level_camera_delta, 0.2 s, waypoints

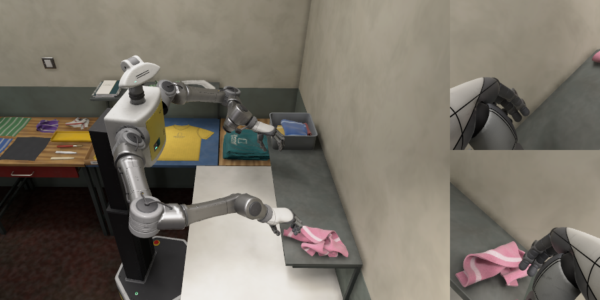R 231 1035 861, 23 97 5, 96 -24 18, 44, tips 14 21 134, 24 81 135, 6 81 135, -11 81 131. L 228 995 1322, 34 94 -10, -89 35 28, 61, tips 12 -12 134, 25 -90 135, 7 -90 135, -11 -90 131. Base. Camera 1485, 0 61 80, 100 0 0

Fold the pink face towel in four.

R512505494500496499501t500500500i500500500m500500500r500500500 L495511469498503495501t500500500i500500500m500500500r500500500 B500500500
